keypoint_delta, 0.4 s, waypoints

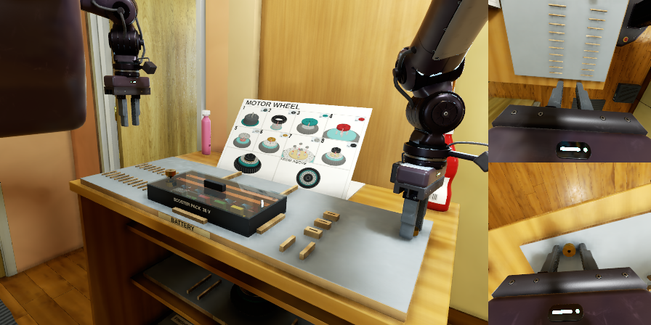R 311 249 502, 0 100 0, -72 0 -69, 37. L -312 123 845, 0 100 -1, -59 -1 -81, 23. Base. Camera 280, 1 26 96, 100 -3 0

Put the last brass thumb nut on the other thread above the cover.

R500500500473500474527500526 L500500500500500500500500500 B500500500
